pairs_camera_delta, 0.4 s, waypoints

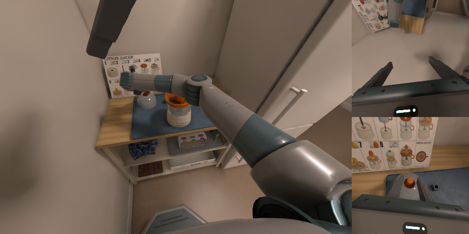R -215 -178 818, 5 -2 100, 100 5 -5, 46. L -136 -169 189, -69 31 65, 26 95 -17, 128. Base. Head -12 45. Camera 567, 0 -70 -71

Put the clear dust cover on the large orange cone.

R: position x=+0 y=-2 z=-1 grip=-46 | L: position x=+0 y=+0 z=+0 rotation rx=+0.0 ry=-0.1 rz=+0.1 | base forward=+0 left=+0 turn_left=+0.0
